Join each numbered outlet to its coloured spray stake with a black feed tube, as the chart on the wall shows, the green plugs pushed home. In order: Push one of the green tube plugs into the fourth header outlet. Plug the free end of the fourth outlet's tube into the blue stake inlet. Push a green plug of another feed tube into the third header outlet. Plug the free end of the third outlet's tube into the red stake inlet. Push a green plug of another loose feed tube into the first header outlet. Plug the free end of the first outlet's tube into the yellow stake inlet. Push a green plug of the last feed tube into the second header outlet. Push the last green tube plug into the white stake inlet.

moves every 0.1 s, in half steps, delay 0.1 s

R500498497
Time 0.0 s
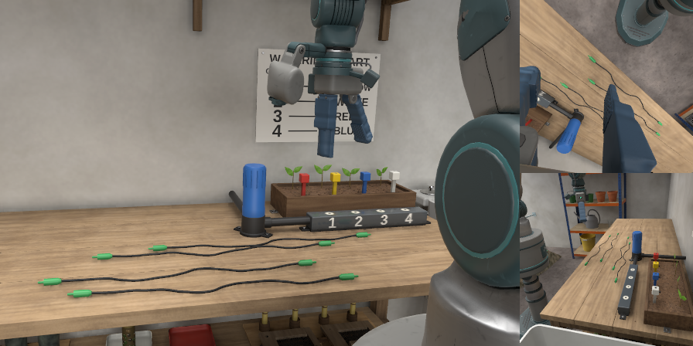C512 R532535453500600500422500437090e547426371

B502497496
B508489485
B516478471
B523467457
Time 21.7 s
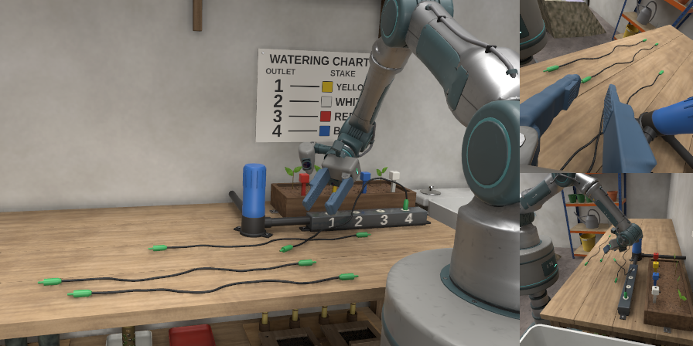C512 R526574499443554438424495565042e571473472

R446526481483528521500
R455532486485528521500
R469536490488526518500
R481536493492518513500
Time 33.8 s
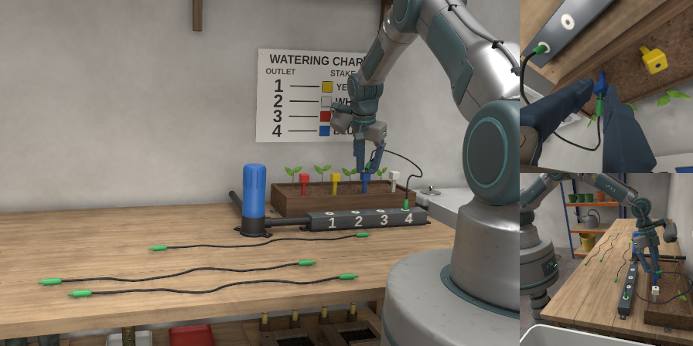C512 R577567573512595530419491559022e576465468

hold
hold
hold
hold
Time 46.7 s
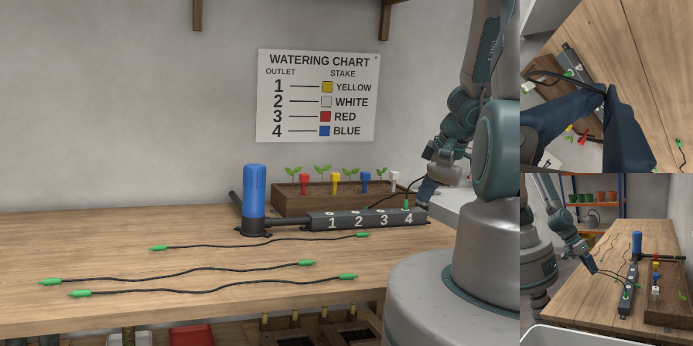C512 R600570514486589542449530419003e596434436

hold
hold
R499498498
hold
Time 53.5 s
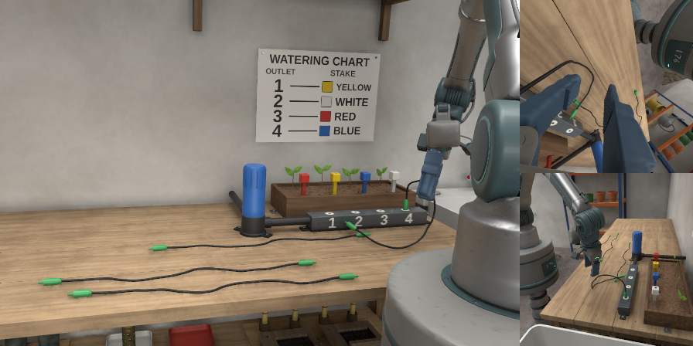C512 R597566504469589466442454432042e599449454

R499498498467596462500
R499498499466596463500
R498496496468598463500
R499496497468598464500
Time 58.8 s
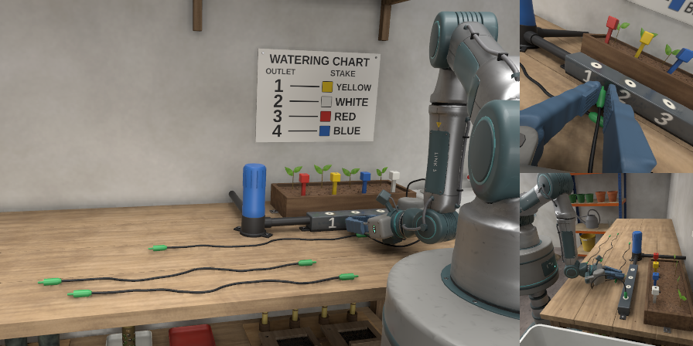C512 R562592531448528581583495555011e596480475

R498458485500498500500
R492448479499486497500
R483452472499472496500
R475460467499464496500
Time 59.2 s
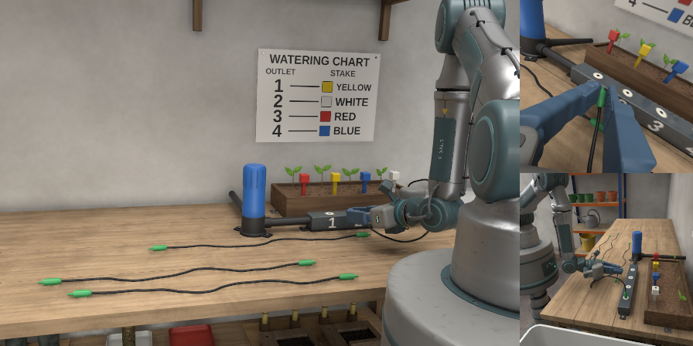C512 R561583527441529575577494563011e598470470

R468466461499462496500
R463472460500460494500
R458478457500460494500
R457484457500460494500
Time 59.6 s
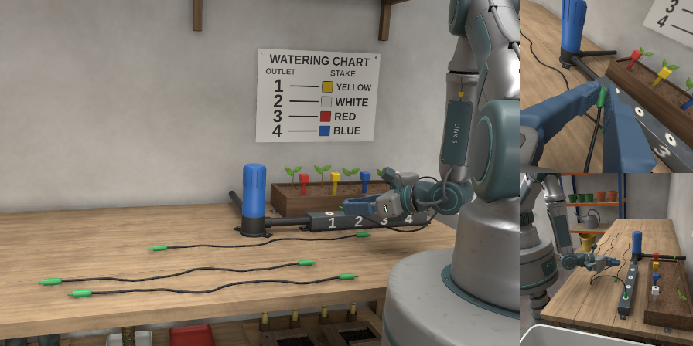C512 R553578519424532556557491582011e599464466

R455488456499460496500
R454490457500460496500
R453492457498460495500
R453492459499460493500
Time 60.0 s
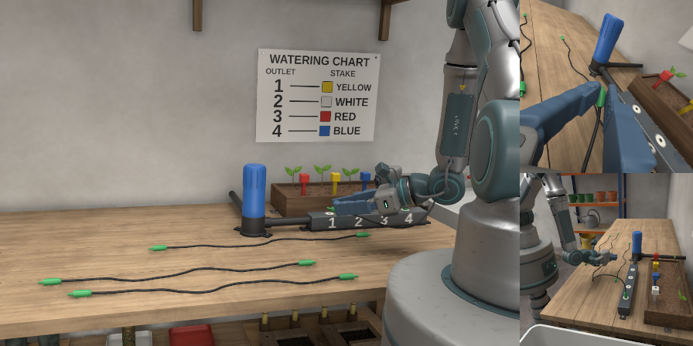C512 R544576510412536532531490595011e597462465

R455492459501460494500
R455492460500460496500
R454492460498460495500
R453492462499460494500
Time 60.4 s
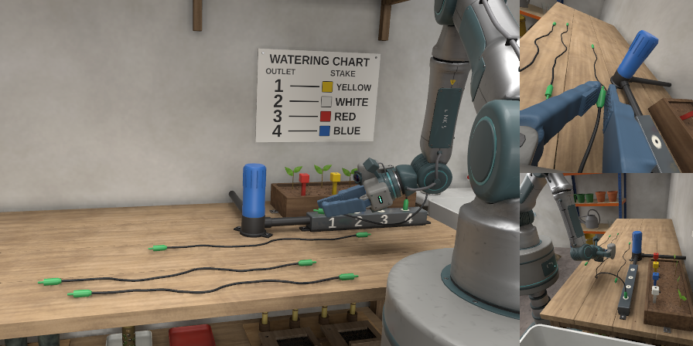C512 R536575503408539509505490599011e592461465

R454492461499462494500
R456494462499462494500
R454492464499462494500
R454492465499460494500
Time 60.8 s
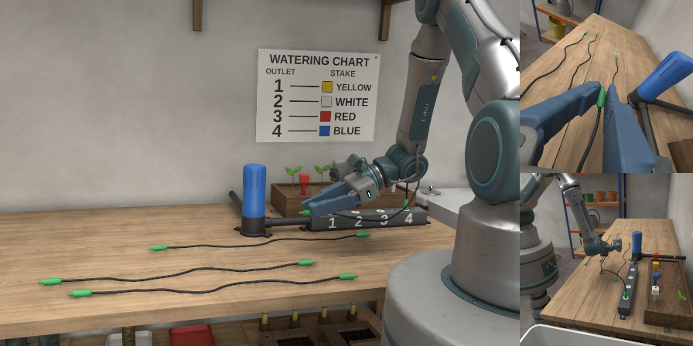C512 R525573495412543479473491596011e582461465

R454494465499460494500
R454494465500462494500
R455494466498464496500
R462494470500466497500
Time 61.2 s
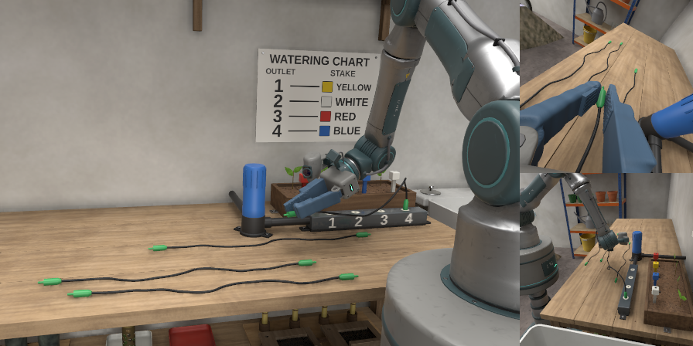C512 R515573488424547455446494584011e571463466

R468494475500472497500
R468494478500484497500
R468494479500494500500
R482496487
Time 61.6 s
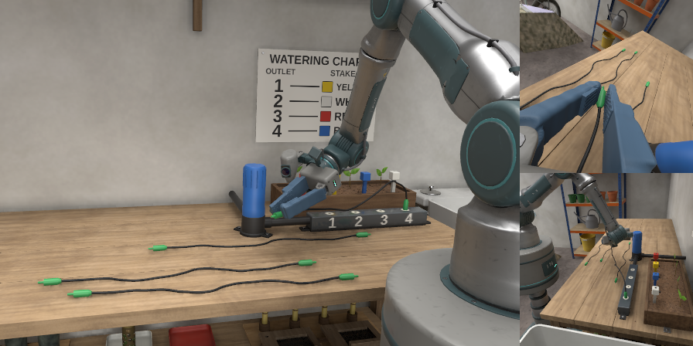C512 R509572484432548445435495576011e565464466

hold
hold
hold
hold
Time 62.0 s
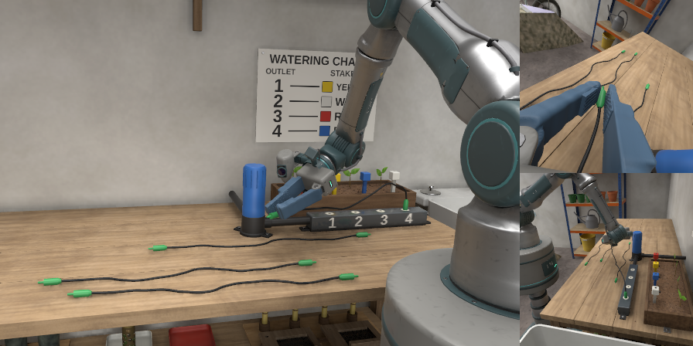C512 R508572483431548445435494576011e564464465

R502478499502500496500
R504456502505498494500
R512438511513494487500
R522432524519492479500
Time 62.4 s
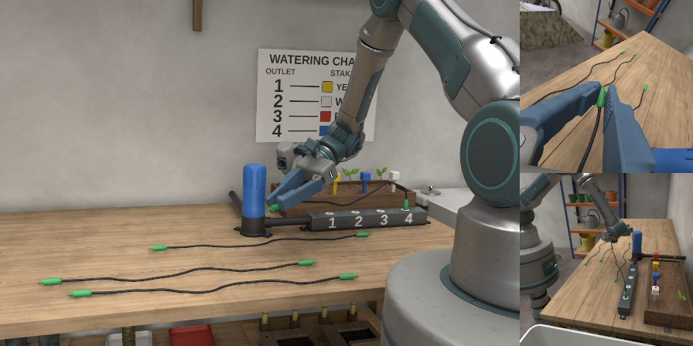C512 R508566483434551446434495575011e564460462

R536438545524492473500
R550454560526492471500
R559474573527490472500
R562486579528490474500
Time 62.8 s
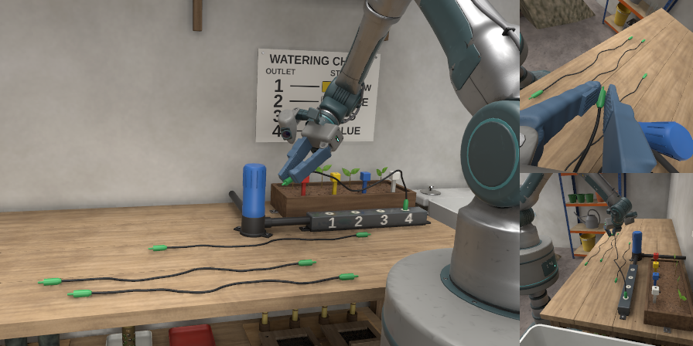C512 R518555496451574454428495569011e566448453

R562494581529492473500
R561496579530492473500
R561494579530490473500
R563494580530490474500
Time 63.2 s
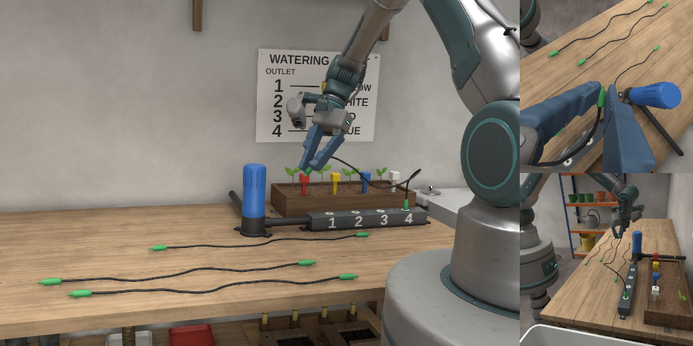C512 R531553514469590468423495563011e568448453

R564496582531492474500
R563496583532492476500
R562494583534490475500
R562492581534490476500
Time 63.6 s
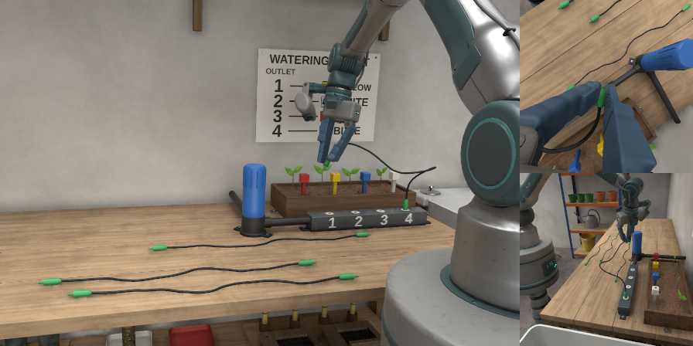C512 R545552532487598488418496557011e569449454

R562492581533490478500
R563492583534492478500
R563494583534492479500
R563496581536490478500
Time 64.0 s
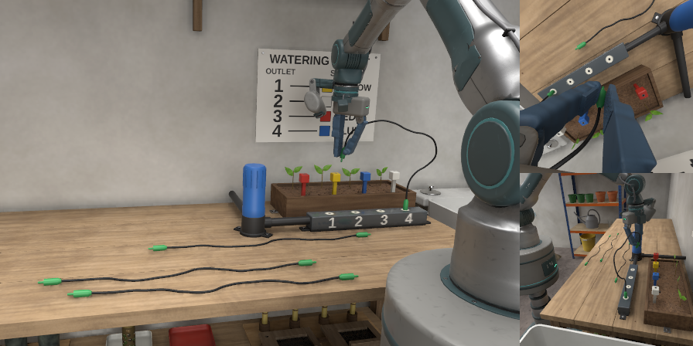C512 R558551550502599511414496550011e570450456

R562502579536490479500
R563510577535490481500
R558518566533492485500
R549522551528494488500
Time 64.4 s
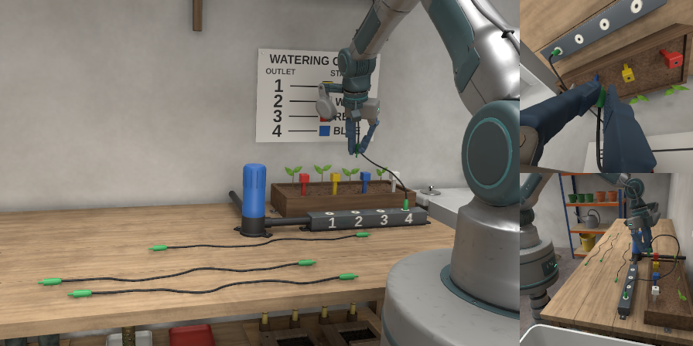C512 R571553566513593535410497543011e573452458

R536520536518496491500
R527520523511498495500
R514512511505498497500
hold
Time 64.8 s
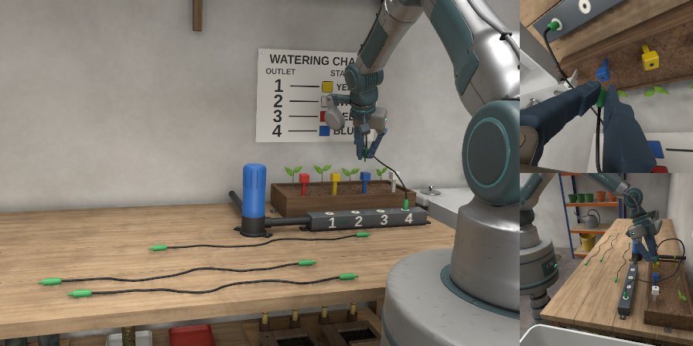C512 R577557572516589543409496541011e574454460

hold
hold
hold
R501498497
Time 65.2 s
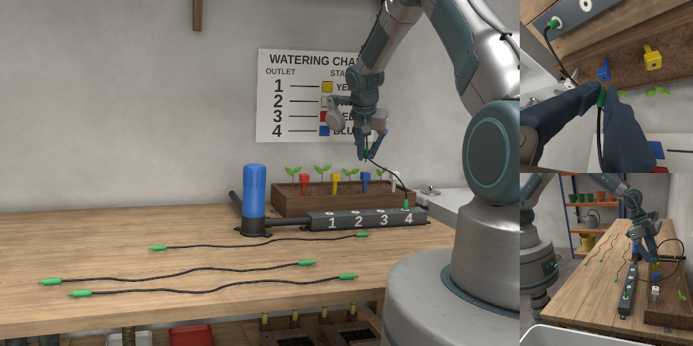C512 R577557572516589544409497541011e574455460

R501502497
R503522497
R504542498
R504538505
R504518509
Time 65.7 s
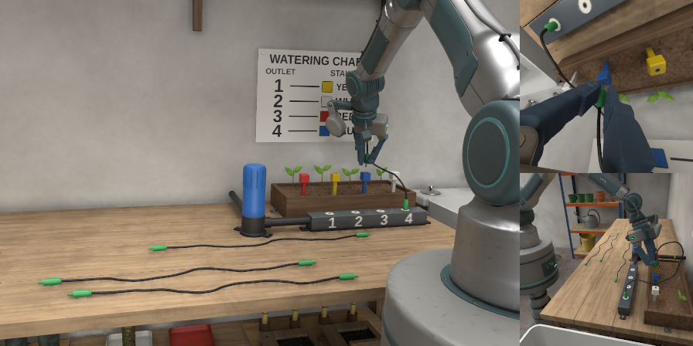C512 R578563572516589543409497541011e574458463

R503506507
R502504504
R500506500
R500512500
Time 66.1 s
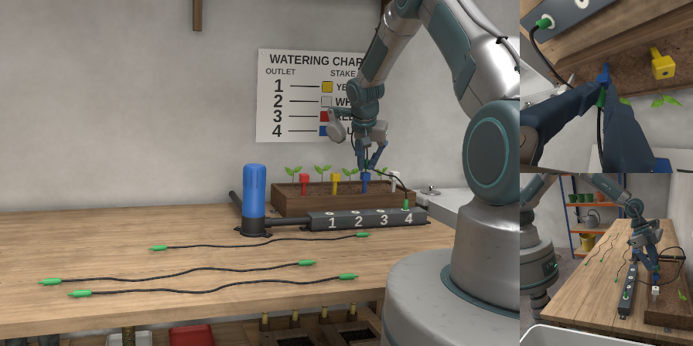C512 R578565574516589544409496541011e575460464

hold
hold
hold
hold
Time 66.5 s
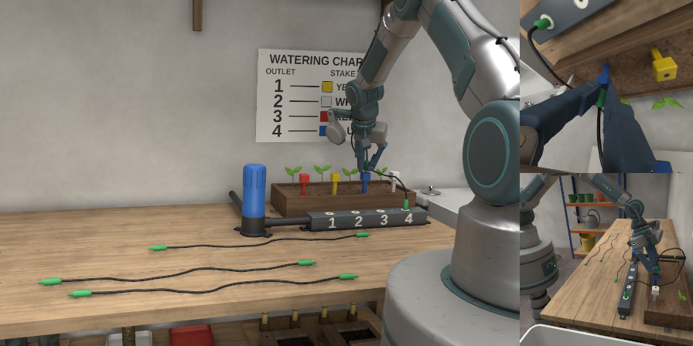C512 R578566574516589544409497541011e575460464

R501508497
R501514497
R500518496
R500522496
R500524496
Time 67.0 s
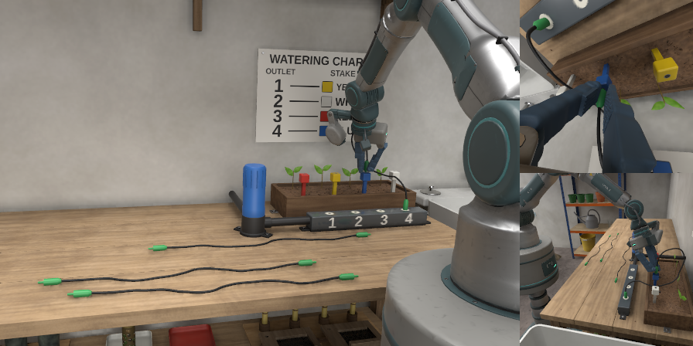C512 R578566574517588545409496541011e574460465

R500526496
hold
hold
R501512497
R501504497
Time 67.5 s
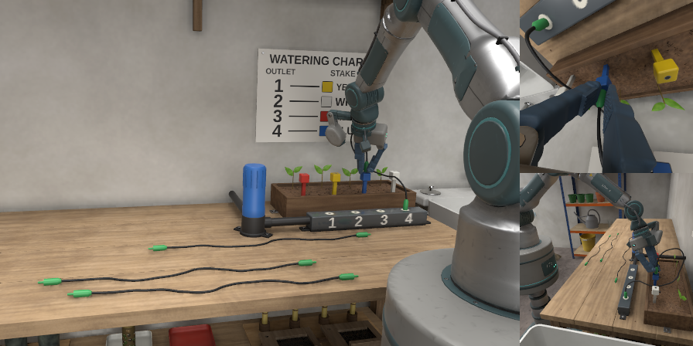C512 R578567574516588545409496541011e574461465

R501500497
hold
hold
R501506497
R501510497
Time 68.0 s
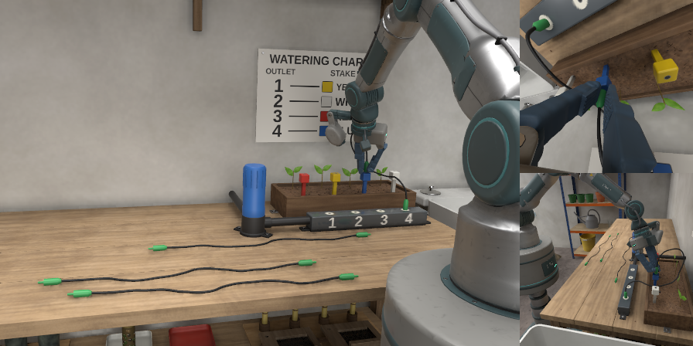C512 R578567574516588544409497541011e575460465

R501516497
R500520496
R500524496
R500528496
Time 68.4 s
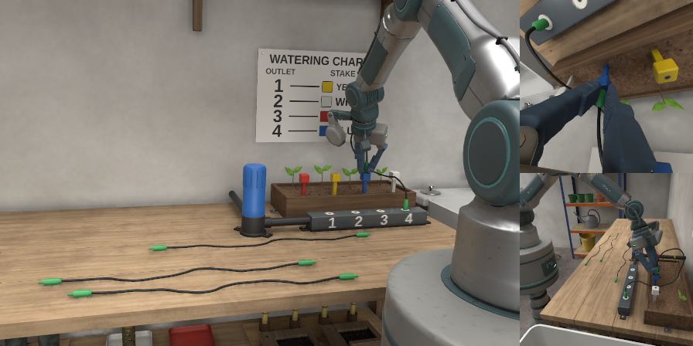C512 R578567574516588545409496541011e574461465

hold
hold
R501516497
R501504497
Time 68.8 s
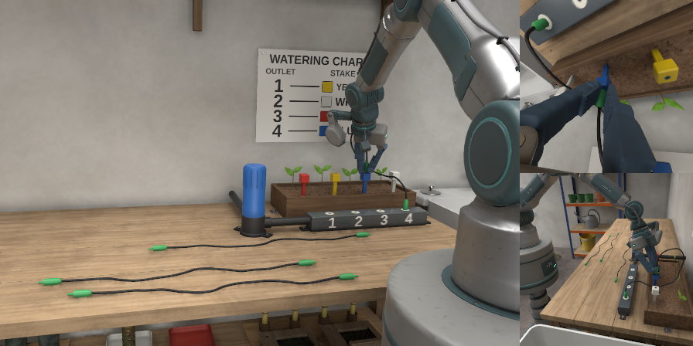C512 R578567574516588545409496541011e574461465

R501500497
R501500497500500500500
hold
hold
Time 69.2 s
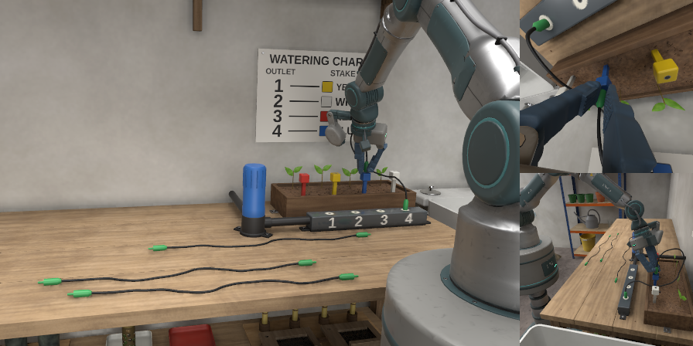C512 R578567574516588544409497541011e574460465

hold
R498498496500500500510
R498498496500500500506
hold
hold
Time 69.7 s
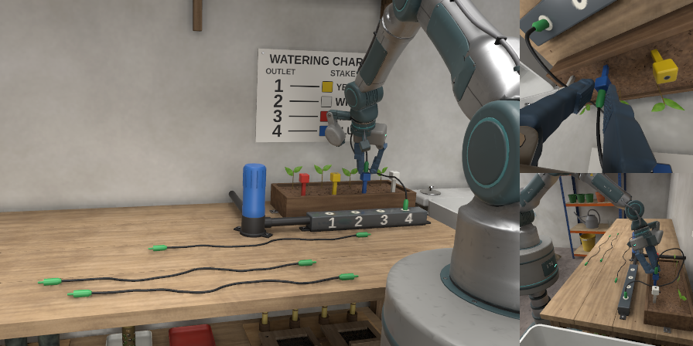C512 R578567574516588544409497541021e574460465

hold
hold
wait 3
R500496496
hold
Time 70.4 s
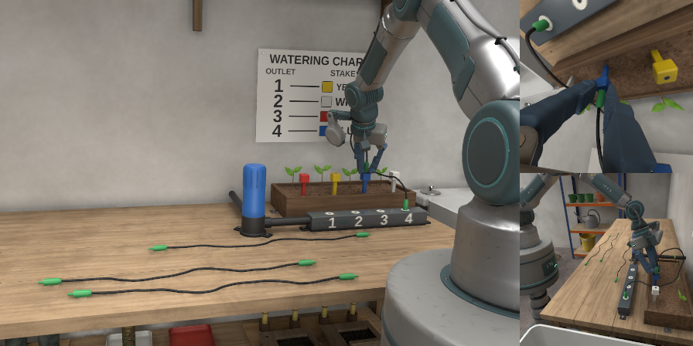C512 R578567574516588544409497541017e574460464

hold
hold
R501496497496500500500
R500494496490498502500
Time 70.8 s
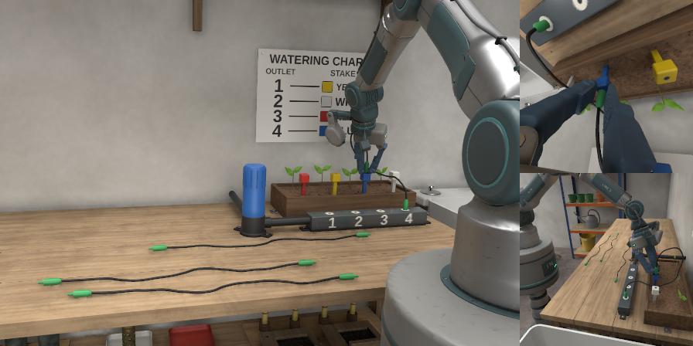C512 R578567574516589543409497541017e574460465

R502494495483496506500
R500492496478494506500
R500492496478494505500
R500492496481494506500
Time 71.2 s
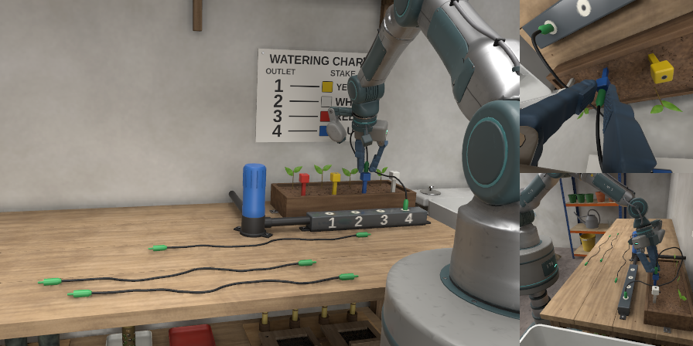C512 R578566574512594532407499538017e576465467

R500494496484496504500
R500494496488498503500
R500494496494498502500
R503496497498500501483
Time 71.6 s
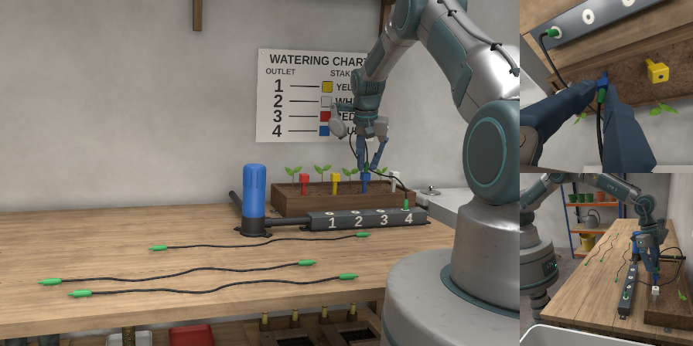C512 R578565573508597522407500536017e577468470

hold
R503500497
hold
hold
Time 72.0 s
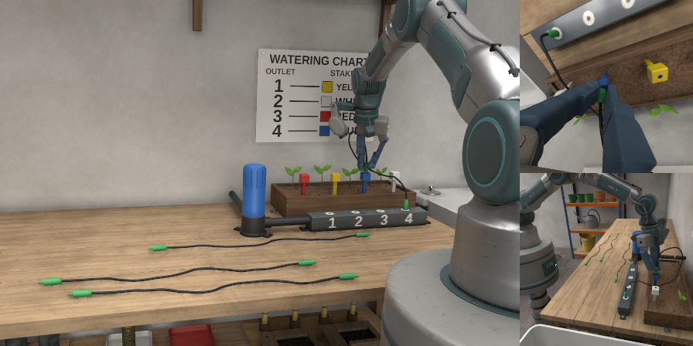C512 R578565573508597522407500536011e577469470

hold
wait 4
R503506497
R504514494
R504522494
